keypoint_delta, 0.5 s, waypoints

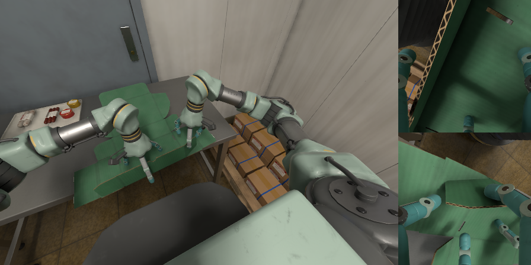R -51 471 395, -23 97 -10, -87 -25 -42, 76, tips 0 -45 147, 48 10 145, -38 23 147. L -209 508 289, 6 99 -10, -100 6 5, 142, tips 0 85 146, 69 -40 148, -74 -34 146. Base. Camera 528, 0 75 67, 100 0 0

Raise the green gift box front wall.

R469500474506498495512505502t500499500i485521501m500500500 L502509501511499492489499489t500492502i501500499m515490502 B500500500
